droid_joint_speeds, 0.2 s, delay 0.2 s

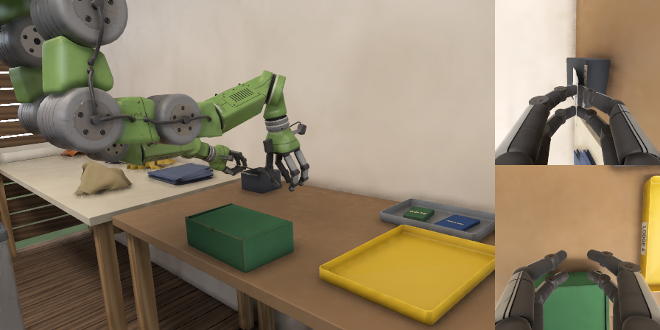R joints -7 -8 81 33 36 -114 136, 582 -146 152, 20 -1 -98, -3 -100 0, 30, tips 18 -23 146, 18 23 147, -18 23 146, -18 -23 147. L joints 11 6 38 42 25 -29 -13, 764 293 113, 89 4 -45, -45 -1 -89, 0, tips 18 3 146, 18 -6 146, -18 -7 145, -18 3 145. Torso joints 754. Base. Camera -134 -853 406, 62 76 -20, 76 -64 -7

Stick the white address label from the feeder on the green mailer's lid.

[0.00, 0.00, 0.00, 0.00, 0.00, 0.00, 0.00, 0.77, 0.000, 0.000, 0.000, 0.000, 0.000, 0.000, 0.000, 0.000, 0.000, 0.000, 0.000, 0.000, -0.18, -0.80, 0.46, 0.62, -0.40, -0.01, 0.45, 1.00, 0.000, 0.000, 0.000, 0.000, 0.000, 0.000, 0.000, 0.000, 0.000, 0.000, 0.000, 0.000, 0.000, 0.000, 0.000, 0.00]
